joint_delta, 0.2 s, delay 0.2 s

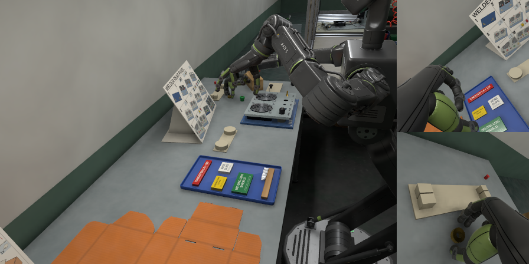R joints 73 41 -81 50 47 -60 66, 661 -452 17, 2 -1 -100, 70 -71 2, 42, tips 15 18 124, 24 75 125, 6 76 125, -10 40 66, -21 40 59. L joints 126 69 -89 123 90 -90 54, 404 265 329, -1 -1 -100, -100 1 1, 61, tips 14 -6 125, 19 -31 88, 4 -132 119, -9 -33 68, -19 -34 62. Torso joints 426. Base. Camera 175 1195 690, 35 -81 -47, -93 -36 -7

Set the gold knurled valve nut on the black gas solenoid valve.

R495495501491498507501499t500500500i500500500m500500500r500500500l500499500 L499499500499500500500501t500500500i500500500r500500499l501500500 B500500500
